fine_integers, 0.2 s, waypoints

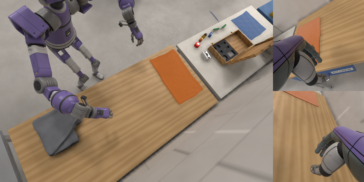R 626 -347 993, 0 1 -100, 84 54 1, 30, tips 15 24 124, 21 70 125, 4 69 126, -12 70 121. L 498 248 1013, 0 0 -100, -99 13 0, 31, tips 15 -24 124, 21 -69 125, 4 -69 125, -12 -70 122. Base. Camera 783 -397 1868, -7 33 -94, 85 52 12
62602,-34655,99297,-15069,-27544,-124,3034,1494,2425,12431,2118,6977,12503,410,6941,12565,-1225,6989,12130,49783,24779,101303,20759,-23579,-12,3057,1532,-2388,12436,2087,-6942,12536,412,-6947,12511,-1234,-6997,12165,0,0,0

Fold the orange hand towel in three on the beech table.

62600,-34627,99306,-15067,-27545,-111,3005,1525,2375,12427,2121,6958,12499,399,6995,12577,-1222,6995,12127,49779,24803,101292,20756,-23577,-2,3068,1484,-2346,12439,2066,-6990,12541,411,-6931,12505,-1285,-7001,12196,1822,3554,-272
